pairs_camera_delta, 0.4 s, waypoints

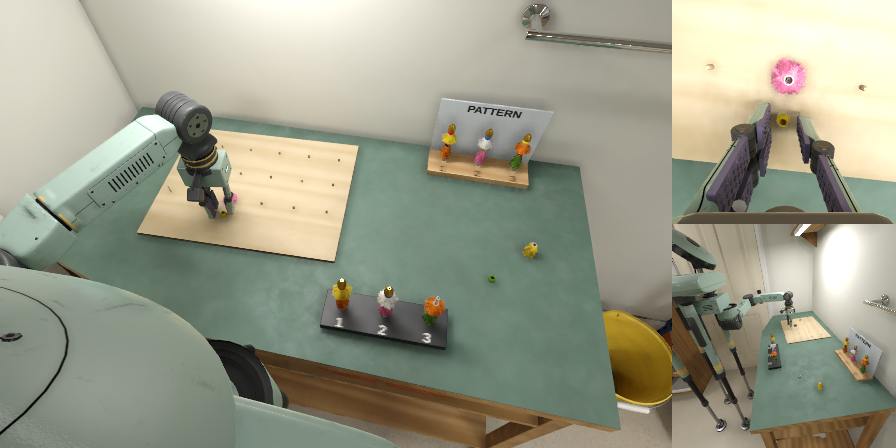R -249 -38 883, 2 57 82, 100 3 -4, 26. Base. Camera 738, -2 -57 -82

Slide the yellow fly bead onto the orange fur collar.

position x=+0 y=+7 z=+10 rotation rx=+0.1 ry=+0.0 rz=+0.0 | base forward=+0 left=+0 turn_left=+0.0
